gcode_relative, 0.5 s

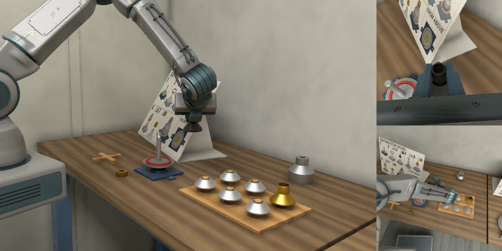R 556 -193 974, 62 55 -56, 68 -74 2, 19. Base. Camera -319 -883 1201, 76 61 -22, 63 -77 3

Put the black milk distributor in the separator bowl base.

G91 G1 X-83.9 Y33.6 Z2.5 A0.1 B-0.2 C3.9 S11.9
